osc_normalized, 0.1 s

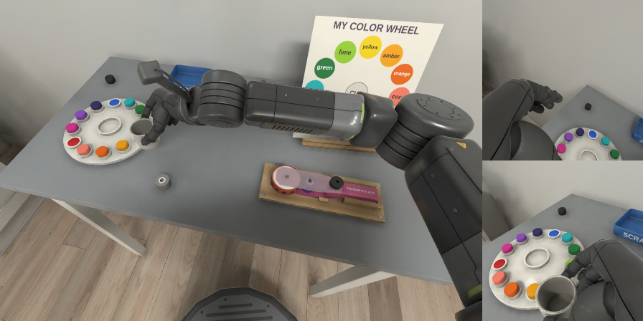R 493 170 90, -15 69 -71, 98 22 0, 28, tips 14 17 124, 15 75 125, 6 45 63, -10 43 56, -22 42 51. L 456 375 298, 45 -55 -71, -77 -64 0, 96, tips 15 12 123, 21 -106 124, 4 -106 125, -13 -107 122, -28 -104 102. Base. Camera 151 -3 455, 57 -5 -82, -7 -100 1

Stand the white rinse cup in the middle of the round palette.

[0.081, 0.116, -0.002, 0.003, 0.004, -0.026, 0.73, 0.000, 0.000, 0.000, 0.000, 0.000, 0.000, 0.000, 0.000, 0.000, 0.000, 0.000, 0.000, 0.000, 0.000, 0.000, 0.000, 0.000, 0.000, 0.000, 0.000, 0.000, -1.00, 0.000, 0.000, 0.000, 0.000, 0.000, 0.000, 0.000, 0.000, 0.000, 0.000, 0.000, 0.000, 0.000, 0.000, 0.000, 0.000, 0.000, 0.000]
